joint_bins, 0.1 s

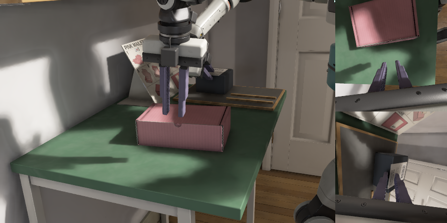R joints 98 25 -130 77 -93 109 69, 455 -390 891, -30 -76 -57, -21 -53 82, 20. L joints 111 30 -118 82 -65 67 -59, 549 148 937, 6 -16 -99, -98 20 -9, 26. Torso joints 343. Camera 481 904 1200, 10 -94 -33, -99 -9 -5

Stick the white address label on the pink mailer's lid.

130 129 128 130 129 130 128 41 128 128 128 128 128 128 128 52 128
